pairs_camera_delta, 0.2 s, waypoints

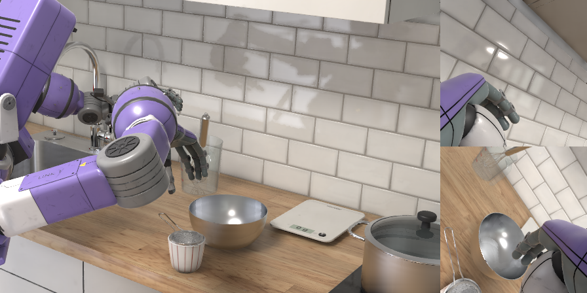R -79 72 1539, 21 96 16, 43 -24 87, 84, tips 15 -3 124, 21 96 125, 4 96 126, -12 97 122. L -130 -101 1966, 86 42 -31, -52 66 -55, 45, tips 15 -17 124, 21 -77 126, 4 -77 125, -13 -78 122. Camera 730, 4 -95 -30

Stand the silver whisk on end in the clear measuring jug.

R: position x=+0 y=+1 z=+0 rotation rx=+0.1 ry=-0.6 rz=-0.2 grip=-1 thumb thumb_x=+0 thumb_y=+0 thumb_z=+0 index index_x=+0 index_y=+0 index_z=+0 middle middle_x=+0 middle_y=+0 middle_z=+0 ring ring_x=+0 ring_y=+0 ring_z=+0 | L: position x=-20 y=-25 z=+3 rotation rx=+0.1 ry=+0.3 rz=+0.0 grip=-1 thumb thumb_x=+0 thumb_y=+0 thumb_z=+0 index index_x=+0 index_y=+0 index_z=+0 middle middle_x=+0 middle_y=+0 middle_z=+0 ring ring_x=+0 ring_y=+0 ring_z=+0
